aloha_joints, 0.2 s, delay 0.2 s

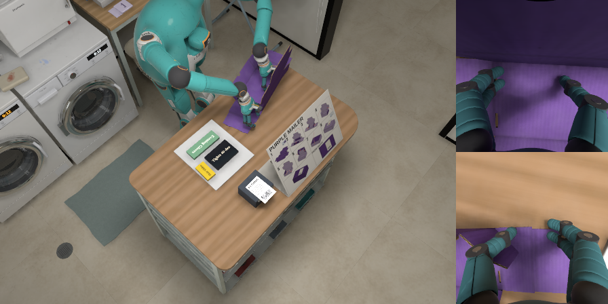R joints 111 56 -120 95 -82 39 -32, 557 -198 917, 31 10 -95, 1 -99 -10, 49, tips 0 -34 146, 12 33 147, -12 32 147. L joints 98 37 -93 90 -104 68 -12, 532 51 901, 31 4 -95, 0 -100 -4, 90, tips 0 54 145, 12 -53 146, -12 -54 146. Torso joints 484. Base. Camera 1010 -1207 2575, -26 41 -87, 88 47 -4
[1.706, 0.645, -1.624, 1.573, -1.809, 1.188, -0.204, 0.72, 0.000, 0.054, 0.145, 0.012, -0.053, 0.146, -0.012, -0.054, 0.146, 1.942, 0.980, -2.100, 1.650, -1.437, 0.685, -0.565, 0.39, 0.000, -0.034, 0.146, 0.012, 0.033, 0.147, -0.012, 0.032, 0.147, 0.484, 0.000, 0.000, 0.000]

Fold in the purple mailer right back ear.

[1.693, 0.649, -1.628, 1.574, -1.821, 1.166, -0.203, 0.70, 0.000, 0.056, 0.145, 0.012, -0.053, 0.146, -0.012, -0.046, 0.148, 1.954, 0.995, -2.107, 1.974, -2.199, 0.701, 0.221, 0.40, 0.000, -0.034, 0.146, 0.012, 0.033, 0.147, -0.012, 0.033, 0.147, 0.482, 0.000, 0.000, 0.000]
